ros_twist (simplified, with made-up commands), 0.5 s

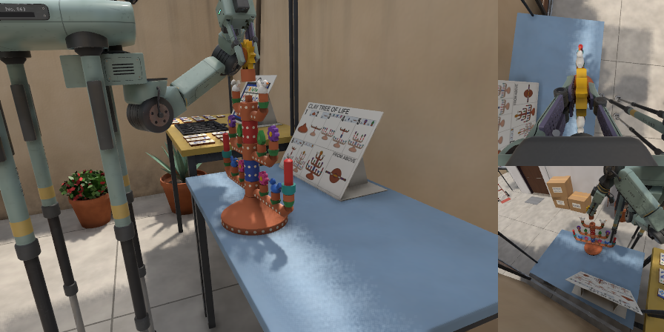R 459 -269 439, 4 -44 -90, -100 -10 0, 19. Base. Camera 185 -1040 408, 31 91 -29, 94 -34 -5

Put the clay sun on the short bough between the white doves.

twist: {linear: {x: -0.001, y: 0.001, z: -0.019}, angular: {x: 0.00, y: 0.00, z: -0.01}}
gripper: {position: 0.009}
cmd_vel: {linear: {x: 0.000, y: 0.000}, angular: {z: 0.000}}
